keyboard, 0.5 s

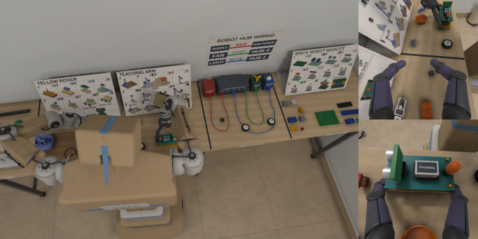R -59 1420 539, 9 77 -63, -99 0 -14, 126, tips 0 -74 146, 0 69 147. L -388 1311 583, 72 66 21, 27 1 -96, 54, tips 0 35 146, 0 -35 147. Base. Camera 1437, 0 91 42, 100 -1 0

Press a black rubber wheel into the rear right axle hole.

R> d25 r55 w6 i4 e2 l5 x16 thumb 0 12 -1 index 0 -11 -6 L> x1
